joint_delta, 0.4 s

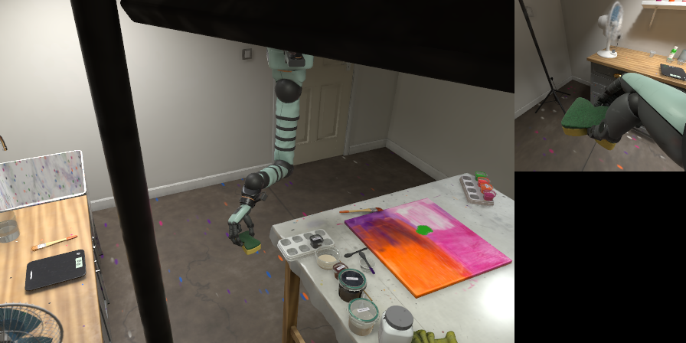R joints 29 -2 116 -4 -64 45, 468 -202 1054, 48 22 -85, 51 -85 7, 35, tips 15 16 125, 22 66 126, 5 67 126, -11 41 61, -27 38 55. Torso joints 527. Base. Camera 1675 -196 2085, -86 3 -51, 4 100 0

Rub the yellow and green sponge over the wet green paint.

R501499500497501503486t501508499i500496499m500496499r500500501l500500500 B457615621
